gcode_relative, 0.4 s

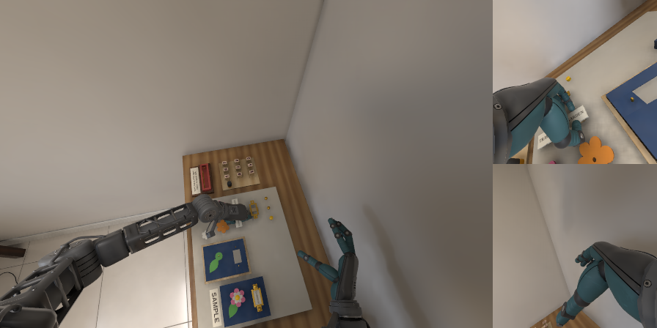R 372 -126 343, 62 68 -38, 77 -44 46, 96, tips 15 -12 123, 21 106 124, 4 106 125, -13 107 122. L 423 119 37, 0 0 -100, -50 87 0, 11, tips 17 -27 107, 18 -64 108, 6 -44 71, -10 -40 62. Base. Camera 223 20 900, 48 15 -87, 31 -95 0

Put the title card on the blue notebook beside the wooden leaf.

T2 G91 G1 X-48.4 Y-15.6 Z36.4 A-0.3 B0.8 C0.1 S0.0
T2 M100 (middle) 0.0 -0.1 -3.2
T2 M100 (ring) 0.0 -0.9 -3.2
